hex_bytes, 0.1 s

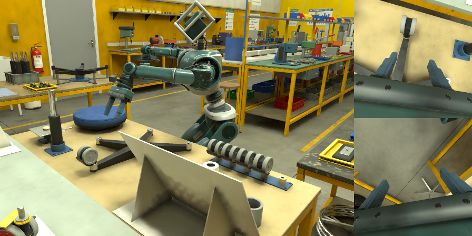R -220 347 2045, 0 100 0, 12 0 -99, 110. L -274 344 1129, -37 84 -40, -73 0 68, 66. Base. Camera 556, 0 30 95, 100 -1 0

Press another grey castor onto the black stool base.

8008008008008008000008008008008008008006657F8808861
